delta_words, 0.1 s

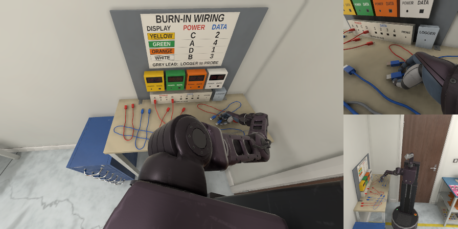R 303 594 406, -63 77 -8, -13 -1 99, 12, tips 13 22 104, 13 57 106, 5 37 62, -8 34 55, -18 32 50. Base. Head -78 52. Camera 606, 0 79 61, 100 0 0

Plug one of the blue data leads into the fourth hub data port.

R down 1 near 1 tipaway 0 close 6t499503500i500493499m500500499r500499500l501500500 B500500500
